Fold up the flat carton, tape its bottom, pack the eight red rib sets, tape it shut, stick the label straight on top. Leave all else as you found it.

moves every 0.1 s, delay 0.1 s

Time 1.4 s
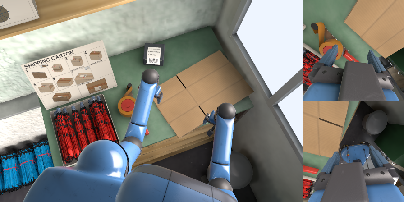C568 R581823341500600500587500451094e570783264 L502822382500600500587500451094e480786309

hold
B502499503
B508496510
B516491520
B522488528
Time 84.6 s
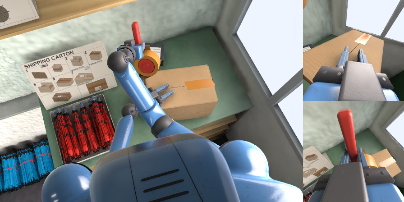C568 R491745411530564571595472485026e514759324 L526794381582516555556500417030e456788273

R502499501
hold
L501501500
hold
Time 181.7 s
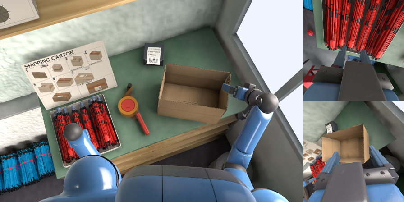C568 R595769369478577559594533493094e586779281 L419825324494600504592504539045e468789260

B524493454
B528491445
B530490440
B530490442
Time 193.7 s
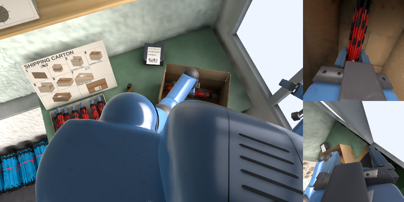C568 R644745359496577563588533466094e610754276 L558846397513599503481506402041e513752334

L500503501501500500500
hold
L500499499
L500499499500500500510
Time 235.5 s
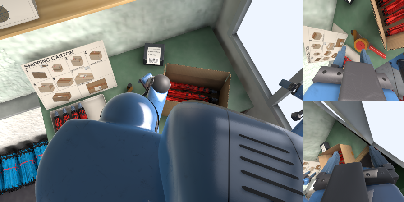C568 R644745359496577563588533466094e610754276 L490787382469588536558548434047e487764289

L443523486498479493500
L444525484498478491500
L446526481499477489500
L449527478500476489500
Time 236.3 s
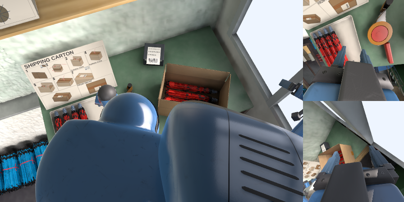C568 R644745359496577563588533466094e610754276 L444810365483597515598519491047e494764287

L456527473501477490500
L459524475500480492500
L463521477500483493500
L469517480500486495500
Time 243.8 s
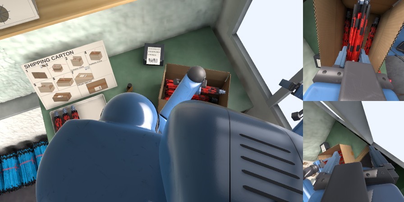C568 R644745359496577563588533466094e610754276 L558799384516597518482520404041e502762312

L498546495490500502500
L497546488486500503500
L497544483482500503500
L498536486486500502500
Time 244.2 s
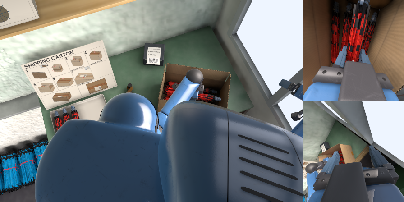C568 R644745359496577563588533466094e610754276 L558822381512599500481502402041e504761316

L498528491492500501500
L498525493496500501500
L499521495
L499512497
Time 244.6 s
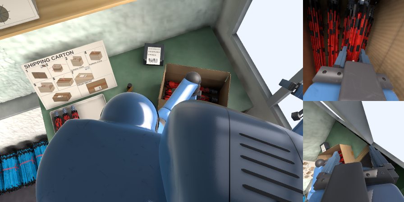C568 R644745359496577563588533466094e610754276 L557837376509598484482486403041e507758322

L499503499500500500500
L500500500
hold
L500499500500500500510
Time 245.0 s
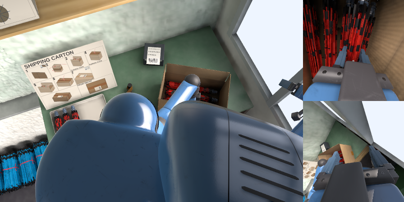C568 R644745359496577563588533466094e610754276 L557841375509598484482486403041e508758322

L500499500500500500506
hold
hold
L500496501
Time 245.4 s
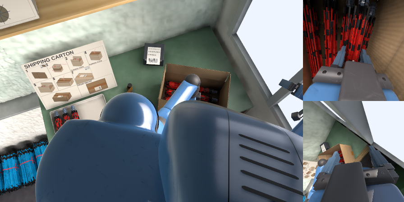C568 R644745359496577563588533466094e610754276 L557840375509598484482486403047e508758322

L501477505503500500500
L501457510508500499500
L502449515515500497500
L503448518519500496500
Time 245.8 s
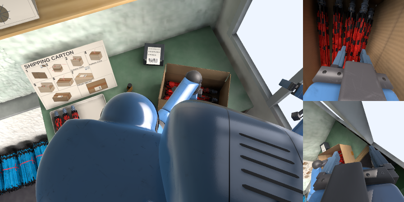C568 R644745359496577563588533466094e610754276 L557828379511599493481495402047e506759319

L502447513516500497500
L498447505511499498500
L484453501506493498500
L467461499502486497500
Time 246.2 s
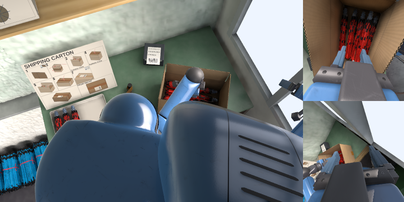C568 R644745359496577563588533466094e610754276 L557804383516598515484517403047e502762312

L454468497499482496500
L446475495498480495500
L442481493497478496500
L441486492496478498500
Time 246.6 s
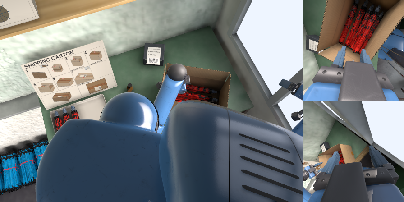C568 R644745359496577563588533466094e610754276 L536791382518597518513516402047e494763305

L441491491496477498500
L440496490496477498500
L439501489495477499500
L439506487494476500500
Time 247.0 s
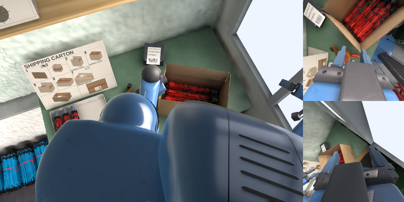C568 R644745359496577563588533466094e610754276 L509787378515597518546509412047e490764297

L440510486495476500500
L441513486495476500500
L442516485495476500500
L442519484495476500500
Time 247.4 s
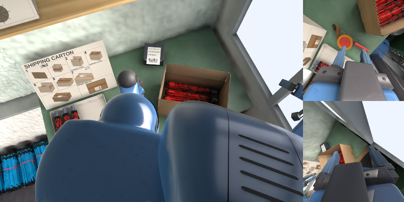C568 R644745359496577563588533466094e610754276 L483792373510598515575502434047e490764291

L444521483495477500500
L445523482496478500500
L445525481497478500500
L447525480497478500500
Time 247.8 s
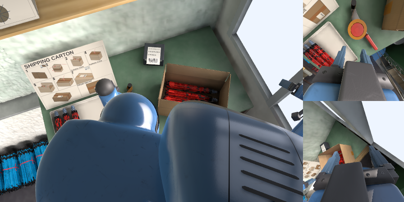C568 R644745359496577563588533466094e610754276 L458801366507599512593498463047e492764291

L447525479497478500500
L447526479498479501500
L448526478498480502500
L448525478499480502500
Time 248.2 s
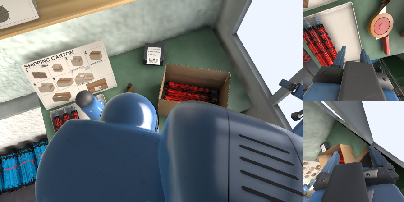C568 R644745359496577563588533466094e610754276 L435813357504599510600496495047e490764295

L451523480500480502500
L454520481500482502500
L457518483500484502500
L463515486501486503500
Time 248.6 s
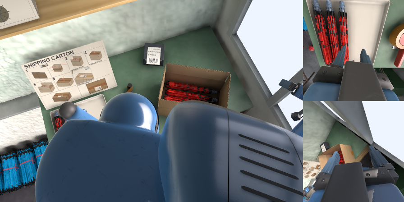C568 R644745359496577563588533466094e610754276 L414822349500599511597498523047e483764300

L478509492501491502500
L492503497500497501500
hold
hold
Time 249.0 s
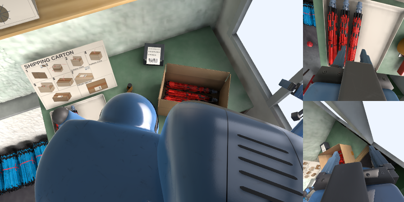C568 R644745359496577563588533466094e610754276 L405826346496599512594499533047e478763302

hold
hold
L501513502500499500500
L502526505500498500500
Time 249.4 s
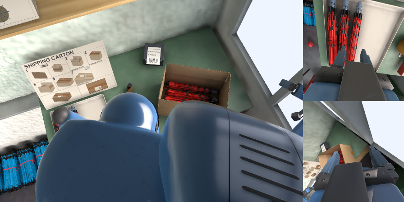C568 R644745359496577563588533466094e610754276 L406826346496599511594500533047e478763302

L503530506500498500500
L502529505500498500500
L501525503
L501520501
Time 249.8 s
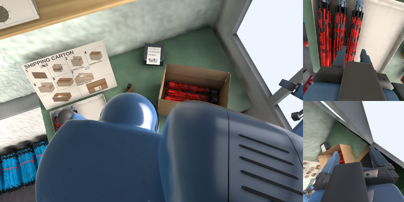C568 R644745359496577563588533466094e610754276 L407840348496599511593500536047e477763303

L506512501
L510504503
L512500504
L511500504
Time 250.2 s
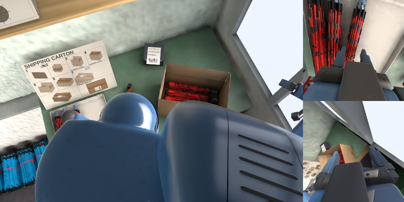C568 R644745359496577563588533466094e610754276 L410844349496599511593500536047e477763303

L502500501
L493502498
L493507498
L497513499
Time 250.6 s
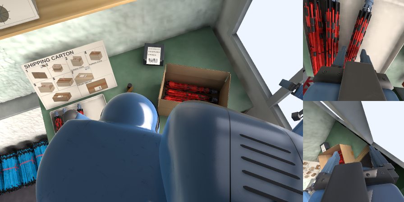C568 R644745359496577563588533466094e610754276 L410845349496599511593500536047e478763303

L500515500
L501514500
L500508500
hold
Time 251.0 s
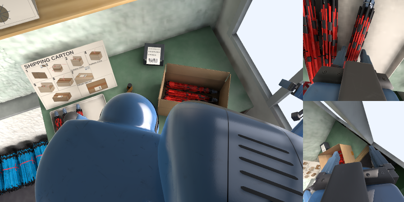C568 R644745359496577563588533466094e610754276 L410851349496599511593500536047e475762304

hold
L500500499500500501460
L500500499500500500460
L500499500500500500460
hold
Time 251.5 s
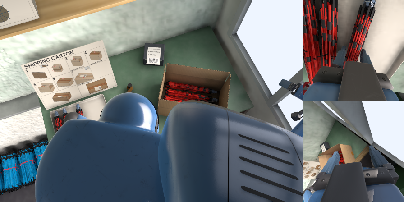C568 R644745359496577563588533466094e610754276 L410851349496599511593500536047e475762304

hold
L500500500500500500490
L500500500500500500490
L500500500500500500490
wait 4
L500485500
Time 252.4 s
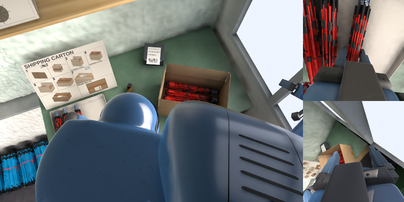C568 R644745359496577563588533466094e610754276 L410851349495599511593500536041e475763304

L500469500
L500463500
L503465501500501500500
L517468511501508500500
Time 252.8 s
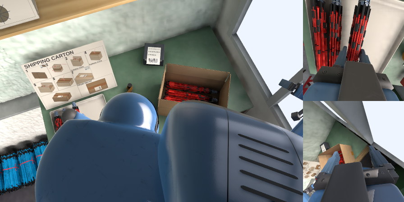C568 R644745359496577563588533466094e610754276 L410838350495599511593501536041e479763302

L532472523501516500500
L541474531502521500500
L545474534503523500500
L546473534503524501500
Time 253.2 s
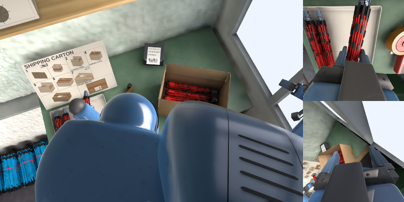C568 R644745359496577563588533466094e610754276 L424826360497599514599501512041e485764299

L546472534503525501500
L547472534503525500500
L548472533503525500500
L549472531504525501500
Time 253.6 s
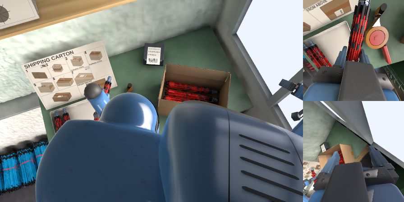C568 R644745359496577563588533466094e610754276 L445813374502598519597503475041e488764297

L550473529504525501500
L552473527504525501500
L554473524504526501500
L556475520504526501500
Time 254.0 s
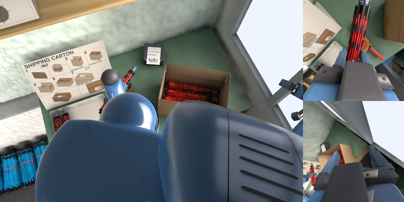C568 R644745359496577563588533466094e610754276 L467801386507597522580508441041e488764299

L557476517505526502500
L558478513505526502500
L560481510504526502500
L562483507503526502500
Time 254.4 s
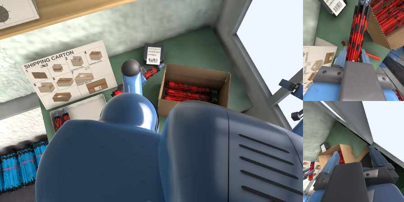C568 R644745359496577563588533466094e610754276 L490792392512596525555515418041e489764303

L563486504503526503500
L563491501503524503500
L563494498503523503500
L560498496502521503500
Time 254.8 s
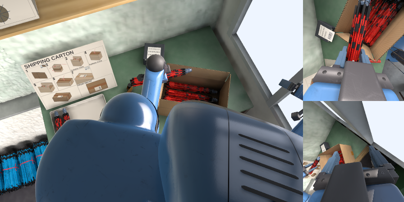C568 R644745359496577563588533466094e610754276 L520786394516596524515521404041e492763308

L556502495502518503500
L551505495501515504500
L546506496501512503500
L542510499501508502500
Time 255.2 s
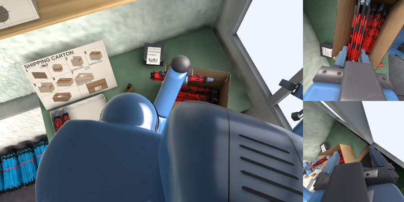C568 R644745359496577563588533466094e610754276 L544787391516596522489524403041e498762313

L539515503500505501500
L528521504499503500500
L517527503497501500500
L507534501495500501500
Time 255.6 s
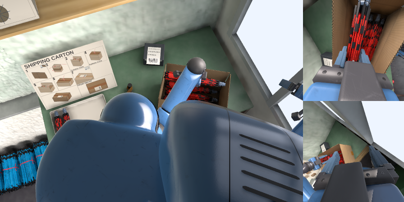C568 R644745359496577563588533466094e610754276 L559796392516597519482522404041e505760317

L501540500494500501500
L499544500493500501500
L500547501493500501500
L501547507494499501500
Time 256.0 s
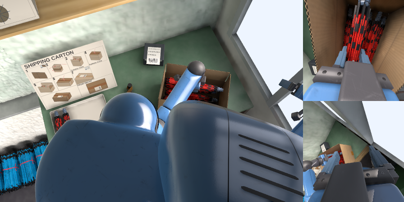C568 R644745359496577563588533466094e610754276 L560814392514599509481512402041e506759320

L502544512496499501500
L501536511498500500500
L500529508
L500524505
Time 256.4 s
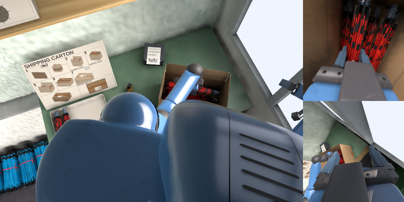C568 R644745359496577563588533466094e610754276 L561833397513599503482506402041e511755328

L500521503501500500500
L500512502
hold
hold
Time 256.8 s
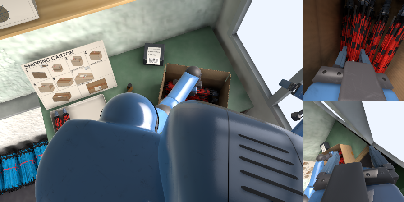C568 R644745359496577563588533466094e610754276 L561841398513599504482507402041e513753333

L500500499500500500510
L500500500500500500506
hold
hold
L500496499
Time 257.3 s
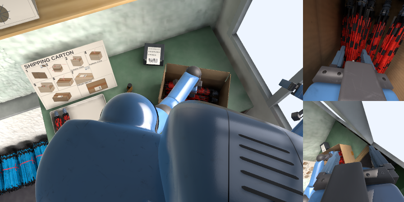C568 R644745359496577563588533466094e610754276 L561841398513599504482507402047e513753333

L499477495
L499457490
L498449486502500500500
L497448485504500500500
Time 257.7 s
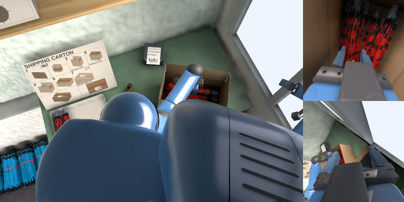C568 R644745359496578563588533466094e610754276 L561828395514599505482508402047e510756327

L498448490506500499500
L497448498507499499500
L485453504504496499500
L471459508501491499500
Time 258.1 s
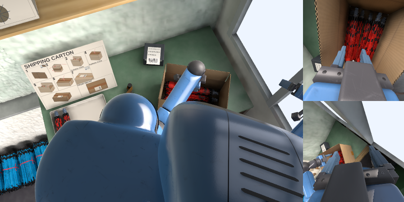C568 R644745358496577563588533466094e610754276 L559805392515598515483517403047e506760319

L459464509498487500500
L451469509496485500500
L445477508496484500500
L441486507496483500500
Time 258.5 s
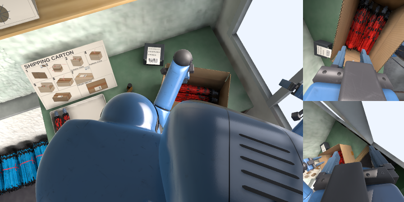C568 R644745359496577563588533466094e610754276 L540790396513598514503514401047e501760319

L440496505495481500500
L440505503495480500500
L440512501496481500500
L441516499496481500500
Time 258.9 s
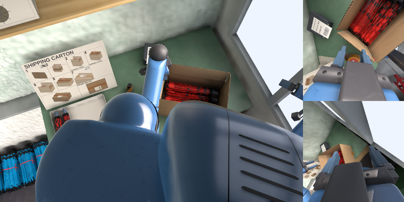C568 R644745359496577563588533466094e610754276 L514789398510599511531507405047e495761319

L442519495496480500500
L443520492496480500500
L444521489496480500500
L444522486496480500500
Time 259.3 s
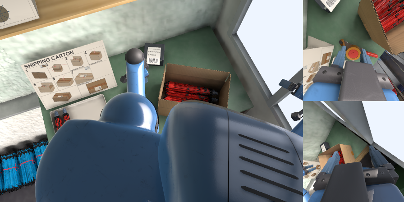C568 R644745359496577563588533466094e610754276 L488798396509599508558501418047e489762316

L445521482496480499500
L446520479496480499500
L447518476495480500500
L448516474495479500500
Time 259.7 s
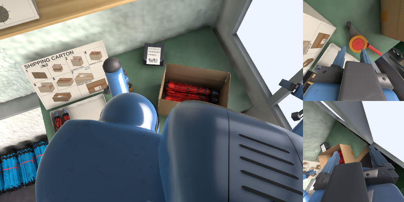C568 R644745359496577563588533466094e610754276 L464807388509600504579495439047e485762312

L448515471496479500500
L449512469497479500500
L450510467498478500500
L451509465498478500500
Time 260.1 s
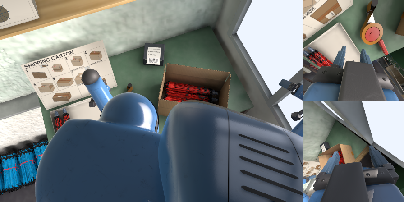C568 R644745359496577563588533466094e610754276 L442813376510600502594491468047e481763309

L451508464498478501500
L451508464500479502500
L452510464501479502500
L453511464502480503500
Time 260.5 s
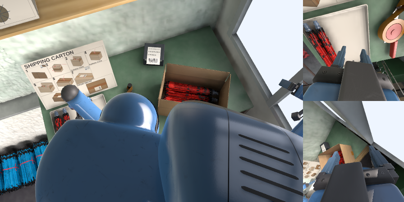C568 R644745359496577563588533466094e610754276 L420816360508600504600492500047e477762307

L458513467502483505500
L463514471502485506500
L466514473503486506500
L470513475503488505500
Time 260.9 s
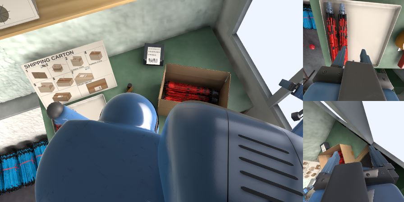C568 R644745359496577563588533466094e610754276 L402822347501600509597497526047e473762305

L482508485502493503500
L493503495500497502500
hold
hold
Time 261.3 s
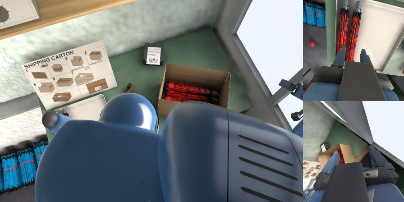C568 R644745359496577563588533466094e610754276 L396825342496599511594500534047e471762303

L500513502500499500500
L499526504500498500500
L498530505500498500500
L498529505500498500500
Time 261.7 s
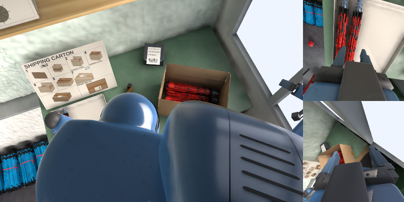C568 R644745359496577563588533466094e610754276 L395833343496599511593500536047e470762304

L498525503
L500520501
L505512501
L509503503
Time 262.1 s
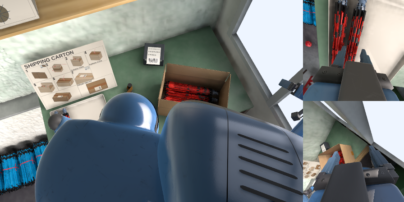C568 R644745359496577563588533466094e610754276 L395844344496599511593500538047e467761306

L511500504
L510500504
L501500500
L493502497
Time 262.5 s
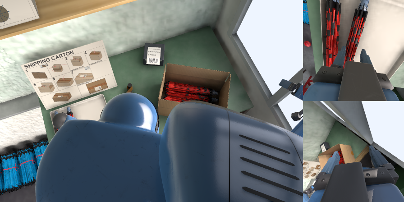C568 R644745359496577563588533466094e610754276 L399844346496599511593500537047e470761305

L493508498
L497513499
L500515499
L500513500
